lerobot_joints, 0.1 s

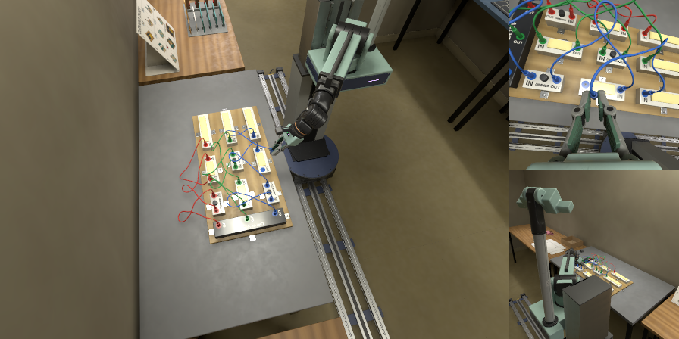R joints 37 88 13 13 -33 -67 48, 430 -437 149, -3 -62 -78, -98 -15 15, 12. Torso joints 705. Base. Camera 1062 -665 1096, -50 12 -86, 22 98 0
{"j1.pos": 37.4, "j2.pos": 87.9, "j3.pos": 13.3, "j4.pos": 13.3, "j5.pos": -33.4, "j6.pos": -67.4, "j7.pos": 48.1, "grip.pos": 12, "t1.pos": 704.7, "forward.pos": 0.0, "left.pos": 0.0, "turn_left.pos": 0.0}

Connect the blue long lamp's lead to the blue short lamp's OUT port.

{"j1.pos": 34.5, "j2.pos": 81.6, "j3.pos": 15.0, "j4.pos": 14.9, "j5.pos": -38.6, "j6.pos": -61.9, "j7.pos": 66.5, "grip.pos": 0, "t1.pos": 704.7, "forward.pos": 0.1, "left.pos": 0.0, "turn_left.pos": 0.0}
